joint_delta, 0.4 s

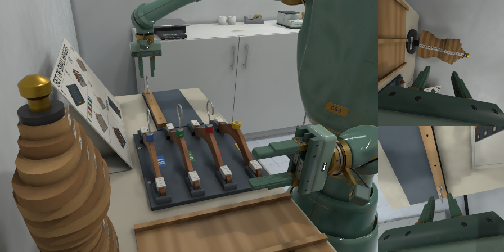R joints 72 90 -90 75 119 -78 -64, 332 -659 103, 1 0 -100, 94 -35 1, 30. L joints 38 37 -68 111 -34 -52 15, 540 78 189, 93 -36 0, 0 0 100, 52. Torso joints 354. Base. Camera 869 322 487, -53 -70 -49, -80 60 0

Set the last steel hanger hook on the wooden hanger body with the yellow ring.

R453458474453500584450500 B500500500
